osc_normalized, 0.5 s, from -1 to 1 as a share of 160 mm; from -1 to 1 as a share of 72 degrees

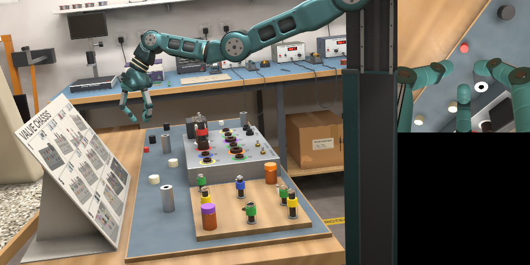R 430 -545 129, 0 0 -100, -84 54 0, 30, tips 0 -24 152, 20 12 152, -20 12 152. Base. Camera 1274 640 452, -65 -71 -26, -71 69 -10

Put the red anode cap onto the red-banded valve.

[0.000, -0.001, -0.269, 0.000, 0.000, 0.000, 0.59, 0.000, 0.000, 0.000, 0.000, 0.000, 0.000, 0.000, 0.000, 0.000, 0.000, 0.000, 0.000]
